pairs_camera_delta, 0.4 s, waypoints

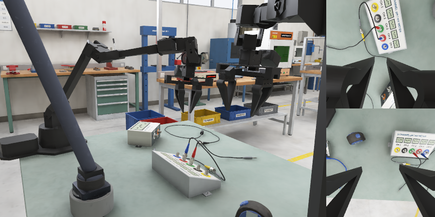R 184 0 619, -6 98 20, -61 -19 77, 66. L 74 2 825, -7 99 10, -98 -5 -21, 21. Camera 373, 1 -97 -23

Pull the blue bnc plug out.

R: position x=+0 y=+0 z=+0 | L: position x=+18 y=+26 z=-13 rotation rx=-1.9 ry=-28.7 rz=+0.2
